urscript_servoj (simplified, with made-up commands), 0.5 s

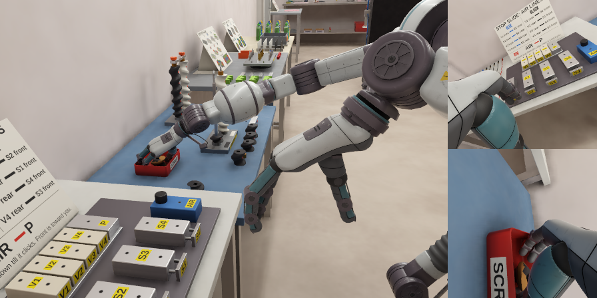R joints 84 51 -70 69 36 -29 -4, 941 -503 28, 38 -49 -79, 83 55 6, 75, tips 21 9 153, 33 106 154, 9 103 155. L joints 76 87 -38 139 66 -75 54, 543 346 329, 0 0 -100, -100 0 0, 119, tips 22 14 152, 30 -130 154, 6 -130 154. Torso joints 422. Base. Camera 650 850 664, 2 -92 -40, -100 0 -4
right: servoj([1.4650, 0.8902, -1.2149, 1.2120, 0.6319, -0.5087, -0.0705])
right: rq_move(94)
right: set_thumb([0.021, 0.009, 0.153])
right: set_index([0.033, 0.106, 0.154])
right: set_middle([0.009, 0.103, 0.155])
left: servoj([1.3209, 1.5181, -0.6677, 2.4346, 1.1540, -1.3058, 0.9405])
left: rq_move(0)
left: set_thumb([0.022, 0.014, 0.152])
left: set_index([0.030, -0.130, 0.154])
left: set_middle([0.006, -0.130, 0.154])
set_torso([0.422])
set_base([0.000, 0.000, 0.0000])

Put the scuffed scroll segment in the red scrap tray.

right: servoj([1.4735, 0.9377, -1.2035, 1.3476, 0.5895, -0.5971, -0.0034])
right: rq_move(112)
right: set_thumb([0.022, 0.017, 0.153])
right: set_index([0.033, 0.101, 0.154])
right: set_middle([0.009, 0.099, 0.154])
left: servoj([1.3209, 1.5199, -0.6675, 2.4350, 1.1549, -1.3041, 0.9403])
